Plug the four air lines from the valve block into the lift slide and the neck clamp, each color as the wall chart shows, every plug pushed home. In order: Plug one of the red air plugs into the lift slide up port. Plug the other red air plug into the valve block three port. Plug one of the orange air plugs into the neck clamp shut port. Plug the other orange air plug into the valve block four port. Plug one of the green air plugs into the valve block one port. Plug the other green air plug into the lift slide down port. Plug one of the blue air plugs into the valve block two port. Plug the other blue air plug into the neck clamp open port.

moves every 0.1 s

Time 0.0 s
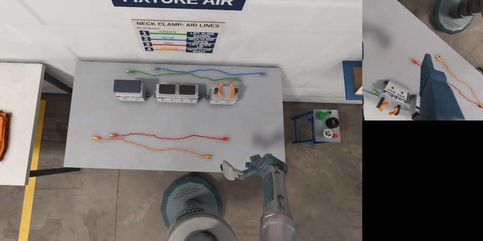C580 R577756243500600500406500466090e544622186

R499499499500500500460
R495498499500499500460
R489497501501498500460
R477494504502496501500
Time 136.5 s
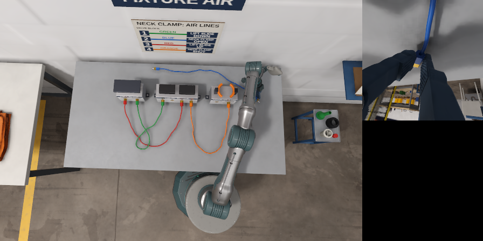C580 R616822341536586464574497567014e569755272

R501457499499496499500
R504448500498492498500
R508446501496487497500
R509447502496484495500
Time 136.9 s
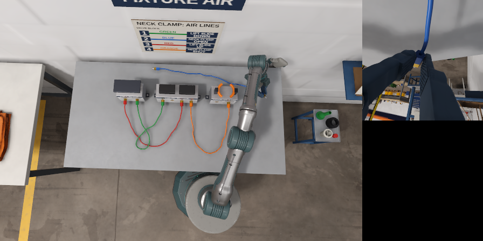C580 R618800342544584467563497577014e568752271

R509451502496483495500
R510455502496482494500
R510457502497482494500
R509459502497482494500
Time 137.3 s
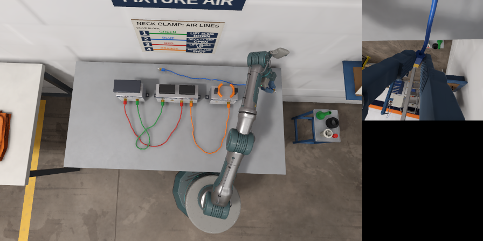C580 R622781344558578477540498592014e565746268

R509460503498483494500
R509461503498483494500
R508460503499482494500
R507460503499482494500
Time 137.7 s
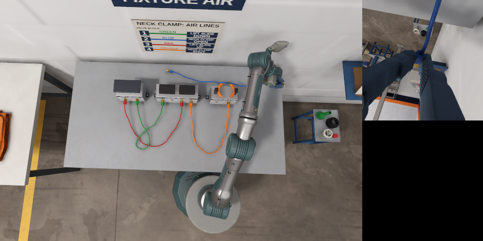C580 R626764346569572491514498599014e563738261

R506460503500482494500
R506461504500482494500
R506460503500482494500
R505460503501482494500
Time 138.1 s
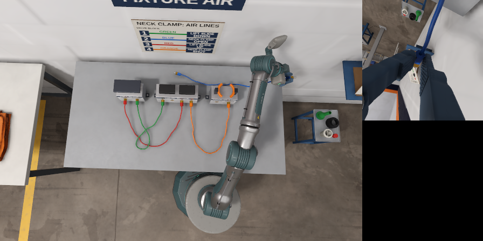C580 R629748348575566510487499599014e561730252

R504460503502482494500
R503460503502482494500
R503461504502482494500
R503461504502482494500
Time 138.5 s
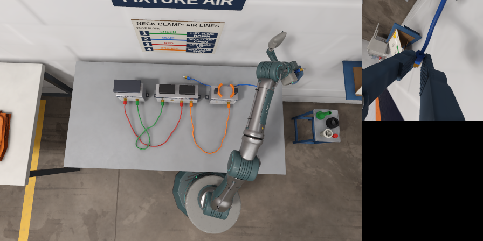C580 R631731350575558532461499592014e561722242

R502460504503482494500
R501458503504483494500
R500457502504483494500
R500455502505483493500
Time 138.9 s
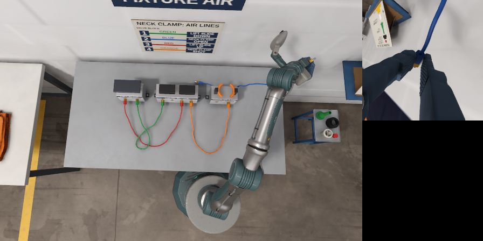C580 R632714352568550553439500579014e561717234

R500453501506483493500
R500450499508484492500
R499447497510486491500
R497444495511488491500
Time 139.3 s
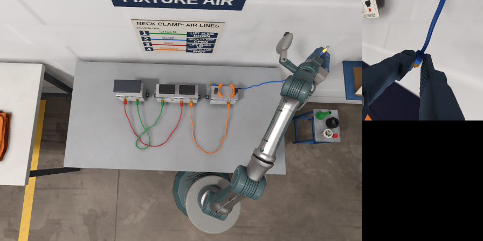C580 R632692352559534573423500563014e562714227

R496442493512490490500
R496445491513493490500
R495448490513495491500
R495455490512497492500
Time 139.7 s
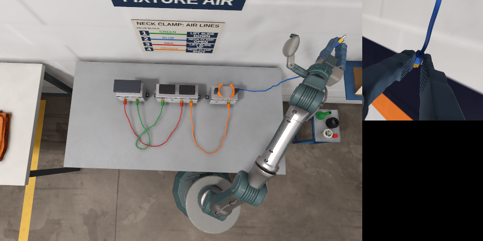C580 R630670349555512583417500555014e562712222

R496461490511499492500
R496469491510500493500
R497475493508500495500
R498481494506500497500
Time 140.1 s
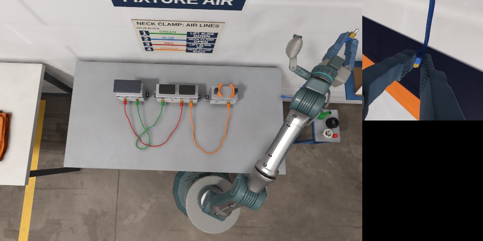C580 R629658346555497584416500555014e561711219

R498487495504500498500
R498491496502501498500
hold
R499497499
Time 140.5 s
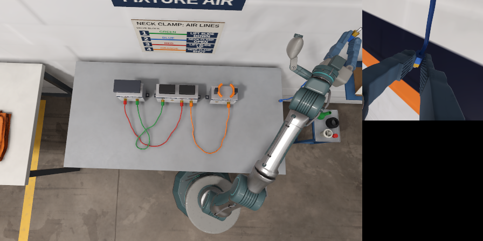C580 R629655346555494583417500555014e561711219

hold
hold
hold
hold
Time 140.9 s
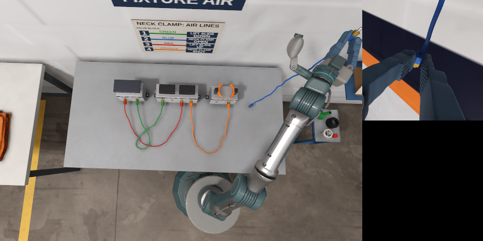C580 R629655346555494583417500555014e561711219

R499499497
hold
R499498497
hold
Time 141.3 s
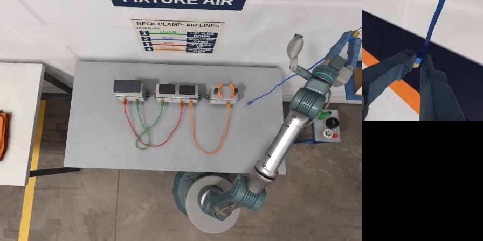C580 R629655346555494583417500555014e561711219

hold
hold
R497498491500499500500
R495498482500498500500
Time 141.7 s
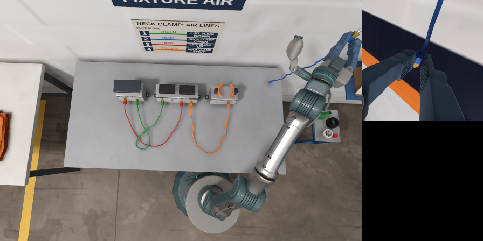C580 R628655344555494584416500555014e560710218

R493497467498498501500
R491497456497497502500
R489496449496496503500
R488497445495496503500
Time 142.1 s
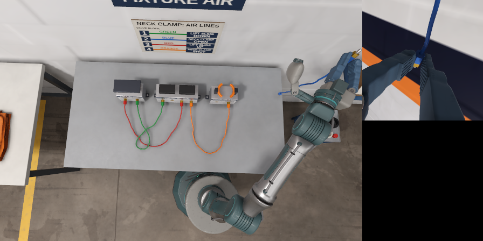C580 R625654325550498586414500550014e554706201

R488498444495497503500
R488497444495497503500
R488497444495496503500
R487499444494496503500
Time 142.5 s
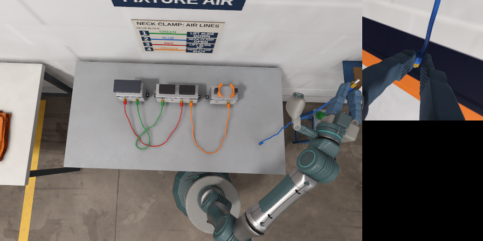C580 R620654301545506589411500545014e545705185

R484503445494496503500
R480510448493496504500
R474520456492496504500
R469530465491495504500
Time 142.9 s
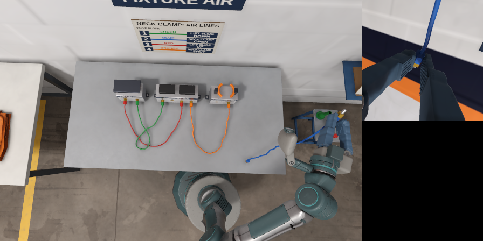C580 R611660281539516591408500539014e531707174

R467539478490495504500
R466544489490495504500
R467547499490496504500
R467547504491496504500
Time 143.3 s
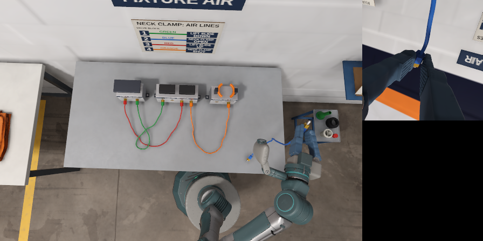C580 R596679277532530590406500533014e522712163

R468547507492496504500
R468547508492495503500
R468546508491495503500
R468546507491496503500
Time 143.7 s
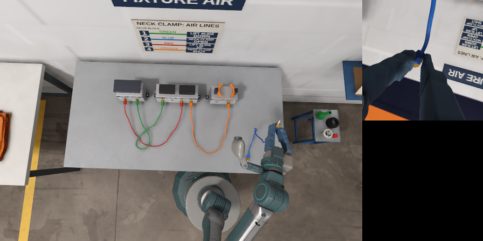C580 R582700280525541587404500528014e525715150

R468546507492496503500
R467547508492495503500
R467546508492495503500
R467546508492496502500
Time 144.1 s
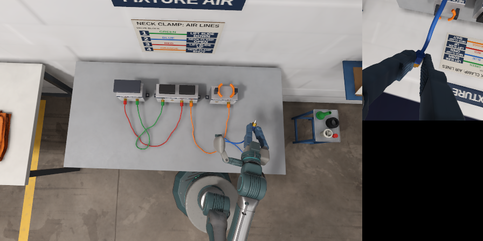C580 R568720284519552583403500522014e536717142

R467546508492496502500
R466545508492496502500
R465545507492496502500
R464544507492496502500
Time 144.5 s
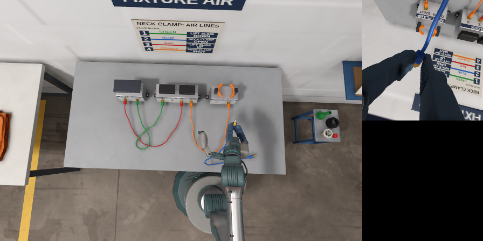C580 R553740287514561578402501518014e548716143

R463543508492495502500
R462542508493496502500
R461540508493496502500
R460539508493496502500
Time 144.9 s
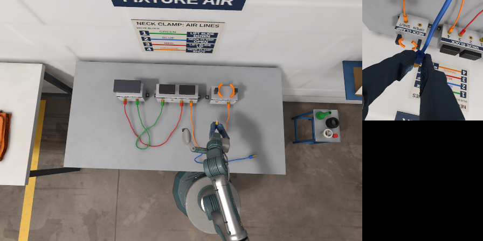C580 R536758290509569571401501512014e557712152

R459539508493496502500
R459538508494497501500
R459538508494497501500
R459538509494496501500
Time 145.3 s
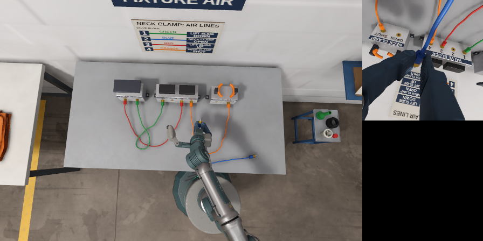C580 R518776294506576565400501508014e557708167

R459537509494496502500
R459537509494497502500
R460537511494497501500
R462537513494497501500
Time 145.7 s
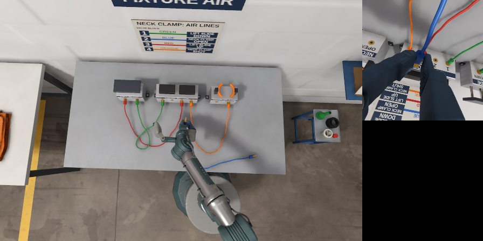C580 R501793299503581558400501504014e549705185

R463537516495497501500
R466536521495497501500
R472534529496497501500
R480530535496498501500
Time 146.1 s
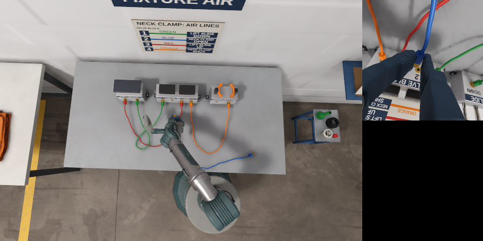C580 R487808309501586552400501500014e536707204

R489523535
R496516531
R500508522501499501500
R501503514
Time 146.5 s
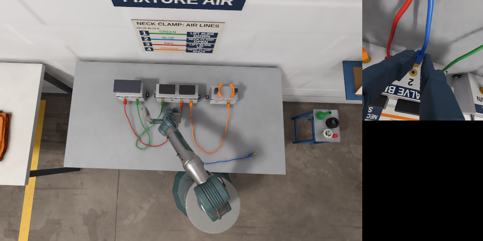C580 R484815320500586550400500499014e528711217

R502500507500500501500
hold
hold
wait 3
R502499501
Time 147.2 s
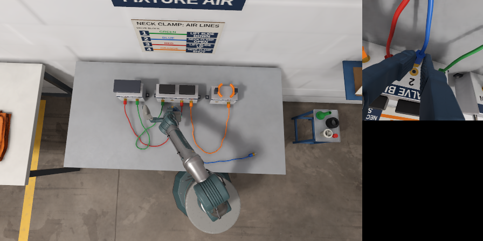C580 R484816322499586550400500499014e528712219

hold
hold
hold
R499498504
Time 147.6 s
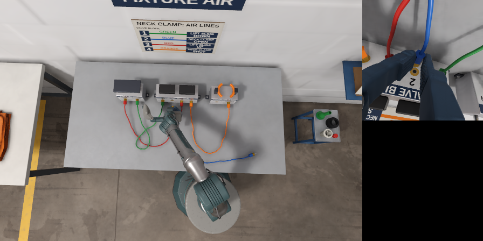C580 R485816322499586550400500499014e528712219

R497497508501500500500
R498498510
R500498510
R501498509
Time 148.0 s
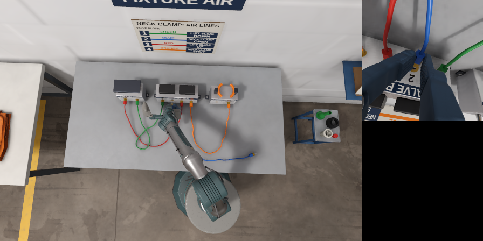C580 R483815326499586551400500499014e527713222

R501499507
R501498506
R501498507
R501498510
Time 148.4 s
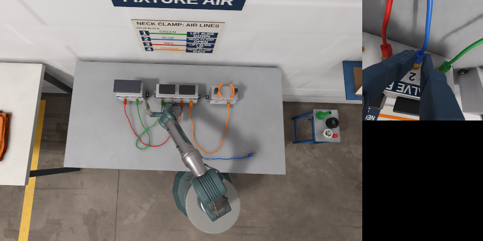C580 R483815329499586550400500499014e526714224

R501498512
R501498512
R501499510
R501498509
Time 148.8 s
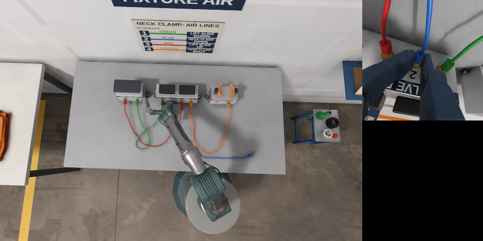C580 R484815331500587549400500500014e525715226

R501498508
R501498505
R501498501
R501498499
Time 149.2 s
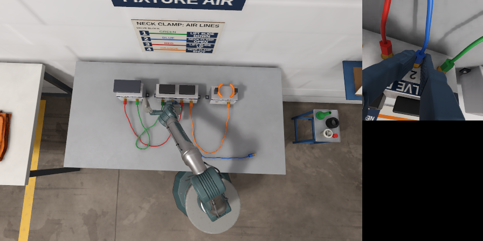C580 R484816331499586550400500499014e526715226

R501498498
R501498498
hold
R501498498
hold
R501498498500500500510
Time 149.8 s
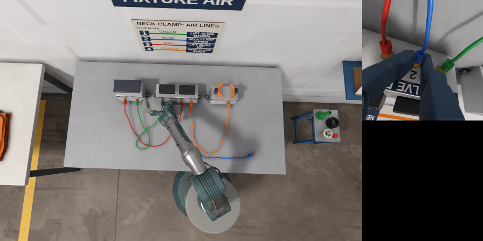C580 R484816331499586551400500499014e526714225

hold
hold
hold
R500498499
